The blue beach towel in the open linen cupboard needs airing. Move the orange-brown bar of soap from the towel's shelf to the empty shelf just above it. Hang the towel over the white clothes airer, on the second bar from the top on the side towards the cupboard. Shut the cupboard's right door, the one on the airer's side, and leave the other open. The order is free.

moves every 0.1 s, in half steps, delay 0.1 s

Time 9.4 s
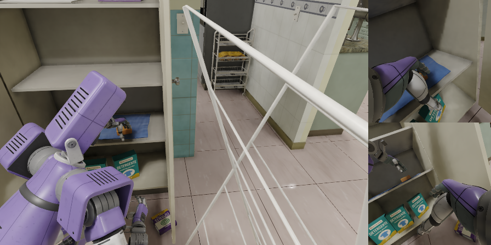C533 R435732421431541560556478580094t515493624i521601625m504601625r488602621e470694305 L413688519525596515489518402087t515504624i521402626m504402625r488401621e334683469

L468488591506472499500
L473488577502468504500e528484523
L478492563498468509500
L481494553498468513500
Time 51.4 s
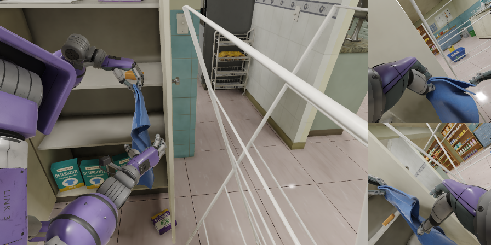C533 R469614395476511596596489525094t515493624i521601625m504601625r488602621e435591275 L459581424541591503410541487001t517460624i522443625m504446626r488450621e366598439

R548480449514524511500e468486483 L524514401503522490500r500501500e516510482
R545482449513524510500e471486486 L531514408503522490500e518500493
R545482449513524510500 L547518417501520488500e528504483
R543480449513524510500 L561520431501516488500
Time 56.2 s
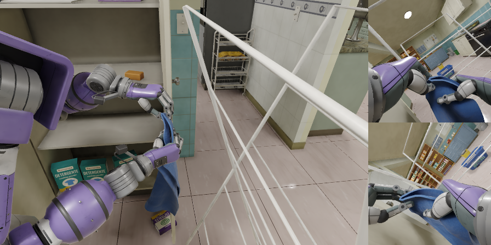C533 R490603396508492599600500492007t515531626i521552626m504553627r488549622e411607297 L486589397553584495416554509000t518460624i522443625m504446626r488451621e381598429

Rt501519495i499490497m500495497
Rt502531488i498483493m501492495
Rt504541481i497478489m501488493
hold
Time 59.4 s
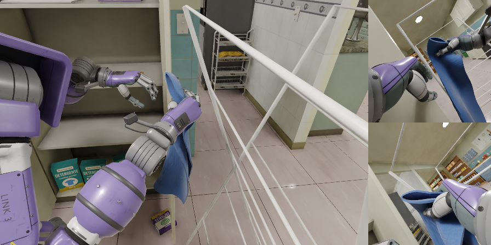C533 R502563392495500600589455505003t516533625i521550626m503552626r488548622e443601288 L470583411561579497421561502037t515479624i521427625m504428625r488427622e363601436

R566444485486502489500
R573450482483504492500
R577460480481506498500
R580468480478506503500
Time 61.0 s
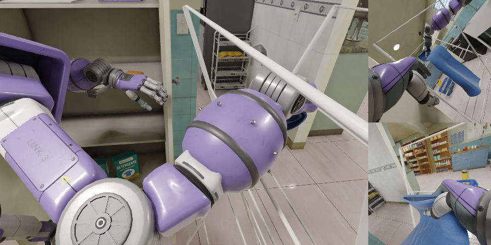C533 R561565368494568573599495514003t516533626i521550626m503552626r488548622e483557285 L477587410569573501439557555067t515494625i521412625m504412625r487412622e365582453

R495568459473496522500 L518530496536498499500t500504500i500496500m500496500r500496500
R481566461476494519500 L518534496536492499500t500504500i500496500m500496500r500496500
R474556468481492516500 L518534499533486499500
R475542476487492510500 L516532502530482500500
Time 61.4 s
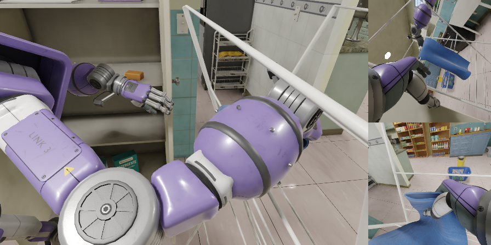C533 R559578360481577561598512516003t516533626i521550625m504551626r488548622e484556285 L481593410569570519439543566075t515498625i521408625m504408625r487408622e368585450

R480530483491494506500 L512526501524484498500
R490512493496498502500 L506512499511492498500
hold
hold
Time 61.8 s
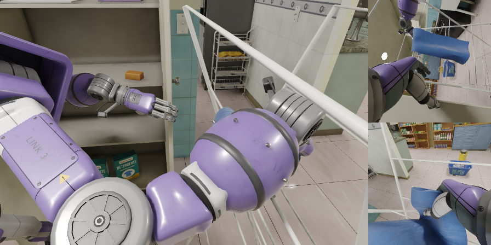C533 R554585356475580555597518519003t516533626i521550625m504551626r488548622e482558284 L483598411567564537432532566077t515499625i521407625m504407625r487406622e372591444

hold
L506514502512490501500
Rt502532486i498485493m501494496r499504500 L511530506523478500500
R501500498t500511495i500506501m500508499r499516501 L512534507526474499500
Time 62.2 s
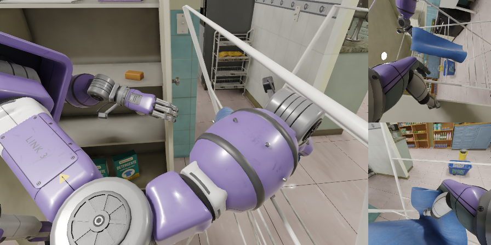C533 R554585356474580555597518519003t516533626i521550625m504551626r488548622e482558284 L484600412564562544429528564077t515499625i521407625m504407625r487406622e373594439

Rt499490499i499519501m500521501r499525500 L513534510526474499500
Rt498483499i499522500m500523500r500520500 L512532514524474498500
Rt498479500i499520499m501518500r501509499 L510534517524472498500
Rt499490500i500512499m500507499r501507499 L509534522521470498500
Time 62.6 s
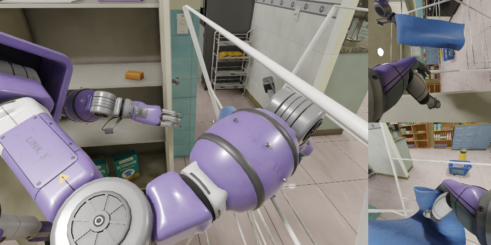C533 R554585356474580555597518519033t515523624i521569626m504573626r487571622e482558284 L486607415554551567417518553077t515499625i521407625m504407625r487406622e376601428

Ri500505499 L508534529520470497500
Rt500501500i500501500 L505532544520472497500
L501528556517476498500
L498518556511484498500e502498507
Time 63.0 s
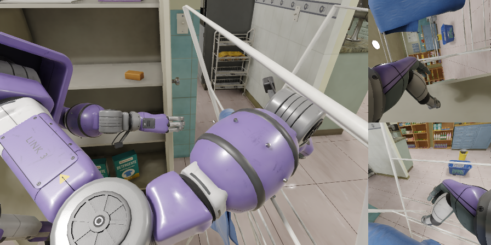C533 R554585356474580555597518519045t515517624i521577625m504577625r488576621e482558284 L487614424538539584407513535077t515499625i521407625m504407625r487406622e378604421

Ri500499500 L497508548506492499500
L497502530
hold
hold
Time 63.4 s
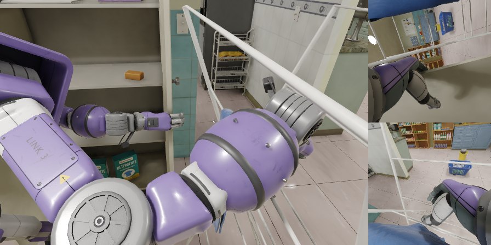C533 R554585356474580555597518519044t515517624i521576626m504577625r488577621e482558284 L486615433533535588406513531077t515499625i521407625m504407625r487406622e378604423

hold
hold
R509480502504500498500 L475500496
R519458502510498493500 L449500492502498501500
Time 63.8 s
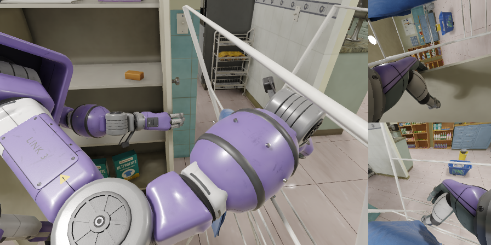C533 R555585356474580555597518519044t515517624i521576626m504577625r488577621e482558284 L486615433533535587406513531077t515499625i521407625m504407625r487406622e376604424

R513448500517498488500 L432500487509490502500
R501446496525498484500 L421502486516482502500
R492448491529496482500 L412502484519476502500r500501500
R486452489529496482500 L410500488522474501500e458520479
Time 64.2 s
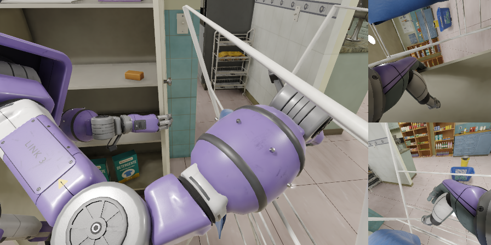C533 R557573356481573566597505522044t515517624i521576626m504577625r488577621e480563283 L470615430525529593403509523078t515499625i521406625m504407625r487406622e366609420

R480454487529498482500 L410502493523474502500e456514485
R474454485529498482500 L410504500522476501500e452512487
R465458484529496482500 L409504505520478500500e449510492
R457458481530496483500 L406504512520478500500e445508497
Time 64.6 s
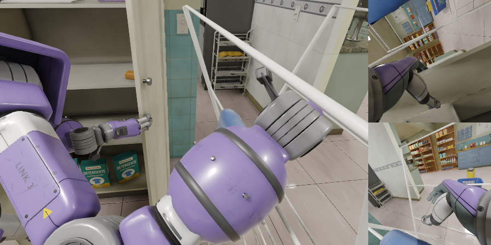C533 R552562354490559580596485523044t515517624i521576626m504577625r488577621e472575282 L449615430507513599400507506078t514500625i521407625m504406625r487405622e355612418

R447458478529496484500 L411504519518478499500e446504502
R435460474528496486500 L414504525518480496500e445498507
R420466473526494489500 L413506533518482496500e442492511
R412476474522494494500 L417506538515484496500e441488516
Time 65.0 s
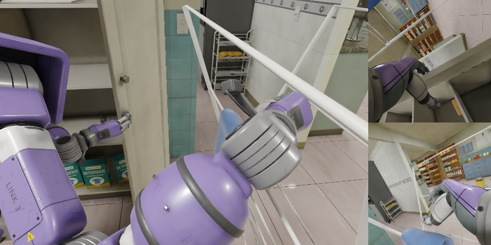C533 R539552349494542591593469520044t515517624i521576626m504577625r488577621e461587283 L429615434492500600401509492078t515500625i521407625m504406625r488406622e342612420

R408488476516492499500 L421506543512486494500e443484520
R407496478509490502500 L423504550513486492500e443480523
R404506481506490505500 L424504555513488492500e444474525
R405512487505490506500 L429506559509490492500e445470527
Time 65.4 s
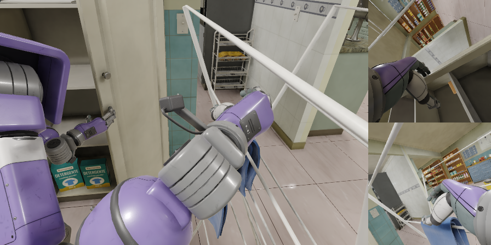C533 R519549344490532594591465521044t515517624i521576626m504577625r488577621e446596283 L411616445482490598402515483078t515500625i521406625m504406625r488406622e329607425

R410518490501488508500 L431506566507492490500e449468529
R420520493498488509500 L437506568507494490500e451466529
R436518495498490506500 L443504573507496490500e457464528
R452514497498492506500 L447504575506498489500e462462527
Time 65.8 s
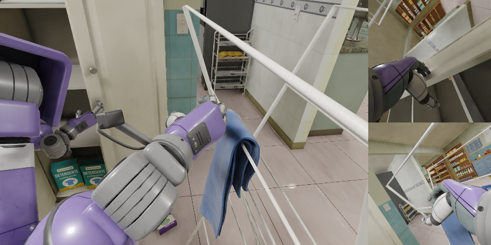C533 R499553342482530594591469527044t515517624i521576626m504577625r488577621e432600284 L396617459476486596405523480078t515500625i521406625m504406625r488406622e318599432

R474510498 L451506579504500488500e466462525
L455504584504502485500e471462526
L458504586502504487500
R502500501 L464504585501504486500
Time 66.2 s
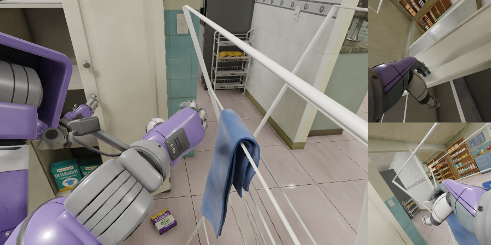C533 R494555341479531593591472530044t515517624i521576626m504577625r488577621e430600284 L385618477476485596407533482078t515500625i521407625m504406625r488406622e311591437

L473504580501506486500
L479504574500506487500
L485504556499506492500
L490502540499504492500
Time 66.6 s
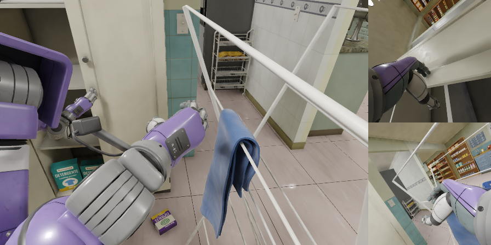C533 R495555341479531593591472530044t515517624i521576626m504577625r488577621e430600284 L380619495479487597410542486078t515500625i521407625m504406625r488406622e309587440

L494500521
hold
hold
hold
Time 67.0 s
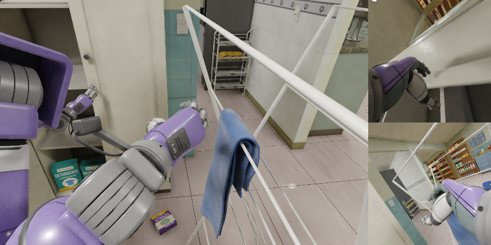C533 R495555341479530593591472530044t515517624i521576626m504577625r488577621e430600284 L379619499479488597411545487078t515500625i521407625m504406625r488406622e309586441

L500502500
L500502497
L502500487
L504500471
L505500459
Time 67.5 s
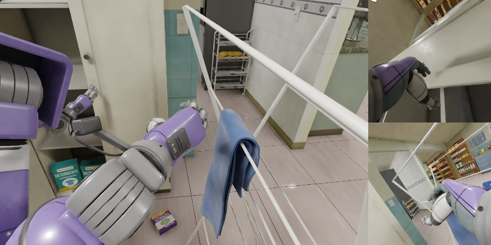C533 R495555341479531593591472530044t515517624i521576626m504577625r488577621e430600284 L379619496479488597411544487078t515500625i521407625m504406625r488406622e309587440

L506500452
L507500450e502506494
L506500455
L506500465
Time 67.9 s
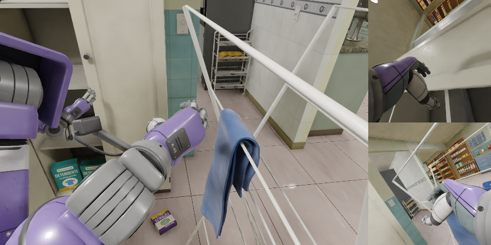C533 R495555341479530593591472530044t515517624i521576626m504577625r488577621e430600284 L380619486480488597411544487078t515500625i521407625m504406625r488406622e309588438

L504500471
L502498484
hold
L500502500
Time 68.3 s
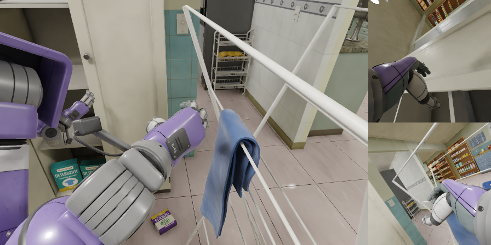C533 R495555341479530593591472530044t515517624i521576626m504577625r488577621e430600284 L381619481479488597411544487078t515500625i521407625m504406625r488406622e309589437

hold
hold
hold
hold
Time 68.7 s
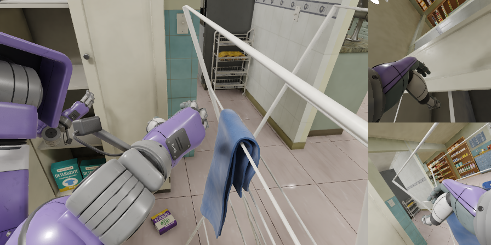C533 R495555341479530593591472530044t515517624i521576626m504577625r488577621e430600284 L381619481479488597411544487078t515500625i521407625m504406625r488406622e309590437

hold
hold
hold
hold
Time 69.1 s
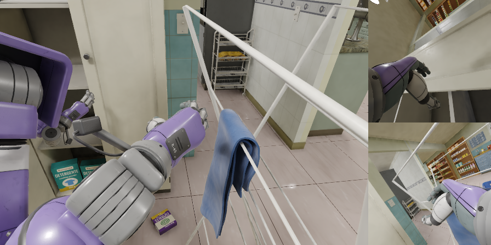C533 R495555341479530593591472530044t515517624i521576626m504577625r488577621e430600284 L381619481479488597411544487078t515500625i521407625m504406625r488406622e309590437

hold
hold
hold
hold
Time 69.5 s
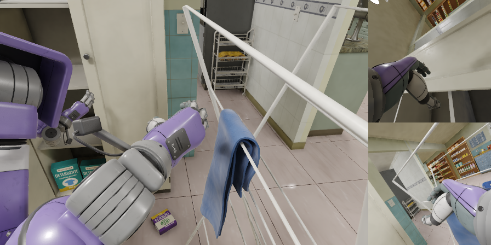C533 R495555341479530593591472530044t515517624i521576626m504577625r488577621e430600284 L381619481479488597411544487078t515500625i521407625m504406625r488406622e309590437

done
